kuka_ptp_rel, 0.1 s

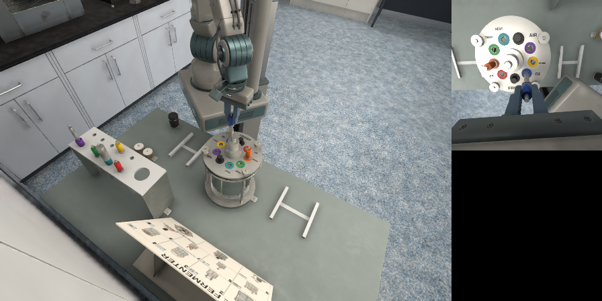R joints -44 8 42 129 -7 45 52, 103 350 331, 0 0 -100, 62 -79 0, 17. Torso joints 591. Base. Camera 343 852 840, -26 -58 -77, -93 38 3

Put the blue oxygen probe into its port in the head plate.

PTP_REL {A1 -1.30, A2 2.07, A3 -0.98, A4 0.92, A5 -2.46, A6 -2.41, A7 2.34}
GRIP(0.0)
